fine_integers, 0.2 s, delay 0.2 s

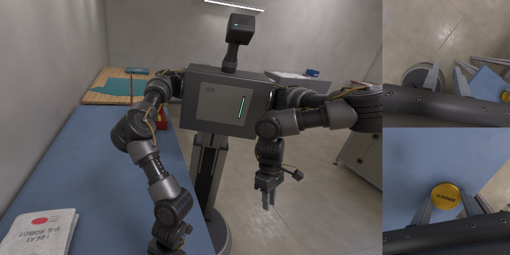R 581 -122 14, 0 0 -100, 42 91 0, 54. L 407 197 202, 21 22 -95, 72 -70 0, 28. Base. Camera 913 -84 714, -89 -4 -46, -11 99 12
58102,-12208,1364,6681,30639,-44,5415,40665,19703,20164,-27560,-11684,-4220,2787,0,0,0

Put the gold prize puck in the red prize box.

57974,-12147,5106,5095,30992,47,4416,40667,19703,20159,-27561,-11684,-4220,2787,10,0,1
